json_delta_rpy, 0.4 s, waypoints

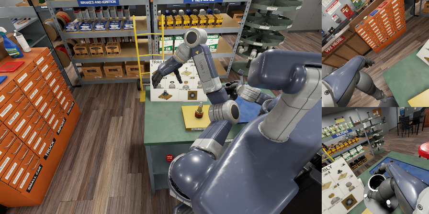R 424 -390 223, 80 6 -59, 7 -100 0, 42, tips 16 18 124, 24 71 125, 6 78 125, -10 43 56, -22 42 51. L 485 5 375, 2 -10 -99, -56 -82 8, 96, tips 15 12 123, 21 -106 124, 4 -106 125, -13 -107 122, -28 -104 102. Base. Camera -29 370 813, 61 -39 -69, -55 -84 -2

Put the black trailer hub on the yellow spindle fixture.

{"right": {"position": {"x": 33.3, "y": 129.7, "z": 18.8}, "rotation": {"roll": 0.1, "pitch": -0.2, "yaw": 27.3}, "grip": 0.28, "thumb": {"thumb_x": 3.1, "thumb_y": 39.0, "thumb_z": -14.0}, "index": {"index_x": -1.7, "index_y": -19.5, "index_z": -6.3}, "middle": {"middle_x": -1.2, "middle_y": -20.3, "middle_z": -6.4}, "ring": {"ring_x": -0.3, "ring_y": -1.4, "ring_z": 0.0}, "little": {"little_x": 0.3, "little_y": 0.0, "little_z": -0.1}}, "left": {"position": {"x": -0.5, "y": 1.0, "z": 0.3}, "rotation": {"roll": -0.1, "pitch": -0.1, "yaw": 0.0}}, "base": {"forward": 0.0, "left": -0.2, "turn_left": 0.0}}
